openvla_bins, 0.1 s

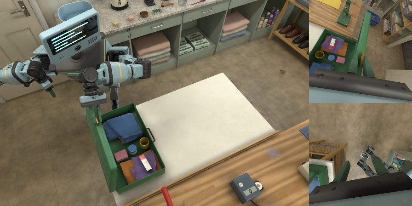R -659 -67 1347, 3 59 81, -71 -55 43, 64. L -266 80 987, 15 98 16, -88 20 -44, 15. Base. Camera 1240, -3 -58 -81

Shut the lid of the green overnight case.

128 128 128 128 128 128 148 138 126 132 126 120 133 36 128 128 128
